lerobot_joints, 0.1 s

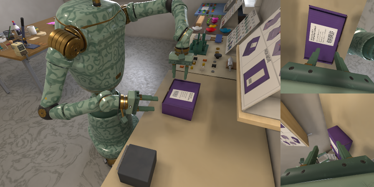R joints -9 31 -4 133 50 -34 93, 466 -192 864, 84 50 -23, -26 -1 -97, 60. L joints 114 15 -110 89 125 -80 4, 528 22 895, 4 -9 -99, -100 -1 -4, 48. Torso joints 243. Base. Camera 668 -688 1360, -37 69 -63, 90 42 -7
{"right_j1.pos": -8.7, "right_j2.pos": 30.9, "right_j3.pos": -3.9, "right_j4.pos": 133.3, "right_j5.pos": 50.4, "right_j6.pos": -34.1, "right_j7.pos": 92.7, "right_grip.pos": 54, "left_j1.pos": 114.3, "left_j2.pos": 14.8, "left_j3.pos": -109.9, "left_j4.pos": 89.1, "left_j5.pos": 125.1, "left_j6.pos": -80.5, "left_j7.pos": 3.9, "left_grip.pos": 43, "t1.pos": 242.8, "forward.pos": 0.0, "left.pos": 0.0, "turn_left.pos": 0.0}

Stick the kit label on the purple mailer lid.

{"right_j1.pos": -8.7, "right_j2.pos": 30.8, "right_j3.pos": -3.9, "right_j4.pos": 133.3, "right_j5.pos": 50.3, "right_j6.pos": -34.2, "right_j7.pos": 92.8, "right_grip.pos": 54, "left_j1.pos": 116.7, "left_j2.pos": 24.8, "left_j3.pos": -110.0, "left_j4.pos": 96.8, "left_j5.pos": 125.9, "left_j6.pos": -82.5, "left_j7.pos": 2.1, "left_grip.pos": 54, "t1.pos": 242.7, "forward.pos": 0.0, "left.pos": -0.1, "turn_left.pos": 0.0}
